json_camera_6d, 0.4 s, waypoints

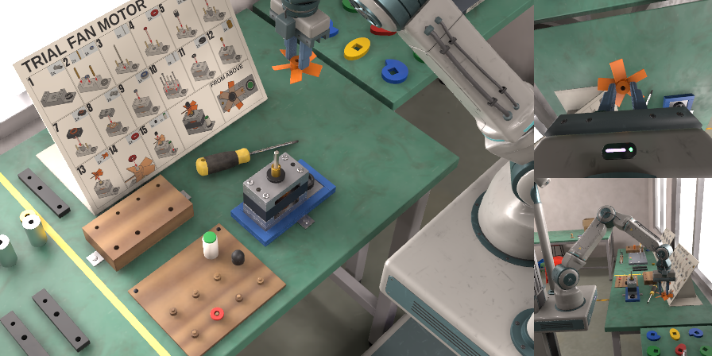R 58 -228 1453, -1 62 79, 65 60 -47, 25. Base. Camera 1117, 0 -62 -78
{"arm": {"position": [0.058, -0.228, 1.453], "rotation": [0.760, -0.507, 0.407, 0.650, 0.600, -0.467], "gripper": 0.025}, "base": [0.000, 0.000, 0.000]}

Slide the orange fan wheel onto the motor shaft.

{"arm": {"position": [0.037, -0.167, 1.322], "rotation": [0.800, -0.470, 0.372, 0.600, 0.629, -0.495], "gripper": 0.000}, "base": [0.000, 0.000, 0.000]}
